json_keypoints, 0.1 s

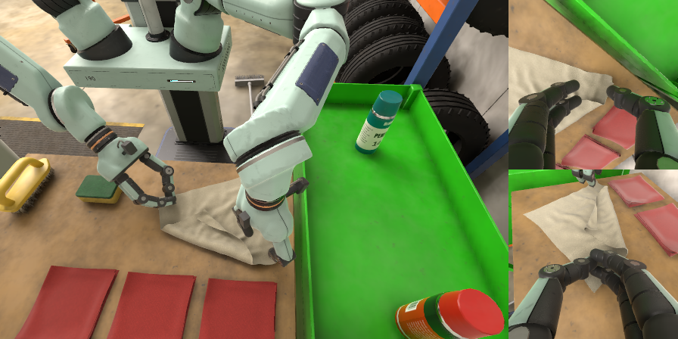R 586 188 829, 31 64 -70, 91 -42 1, 0, tips 0 -4 174, 15 3 176, -15 4 176. L 682 428 854, 0 0 -100, 76 65 0, 45, tips 0 35 177, 15 -33 178, -15 -33 178. Camera 872 433 1345, -60 -6 -80, -8 100 -2
{"right": {"points": [549.1, 110.4, 913.2, 576.7, 191.8, 828.9, 594.9, 183.4, 829.1], "thumb": [0.0, -3.9, 174.2], "index": [15.2, 3.4, 176.5], "middle": [-15.2, 3.6, 176.0]}, "left": {"points": [681.9, 428.7, 973.5, 706.7, 449.0, 853.4, 657.3, 407.3, 853.6], "thumb": [0.0, 34.5, 176.8], "index": [15.2, -32.7, 178.2], "middle": [-15.2, -32.5, 178.1]}}

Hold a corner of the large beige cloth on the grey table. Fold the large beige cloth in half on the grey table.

{"right": {"points": [547.3, 110.5, 908.4, 574.0, 191.6, 823.6, 592.1, 183.2, 823.6], "thumb": [0.0, 18.4, 160.3], "index": [15.2, -14.6, 166.4], "middle": [-15.2, -14.5, 166.4]}, "left": {"points": [679.7, 428.8, 959.3, 704.5, 449.0, 839.2, 655.2, 407.3, 839.4], "thumb": [0.0, 34.2, 176.7], "index": [15.2, -32.4, 177.7], "middle": [-15.2, -32.5, 177.9]}}
